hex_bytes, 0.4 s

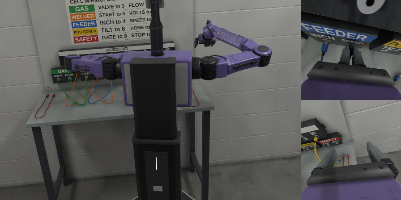R 306 520 1979, -7 59 81, 100 0 8, 94. L -214 717 2077, -7 72 69, 99 0 10, 14. Base. Camera 1628, -2 41 91, 100 6 0

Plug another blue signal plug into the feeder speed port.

8027FE8088008008000008027EF80880380F7FEAE1800800800
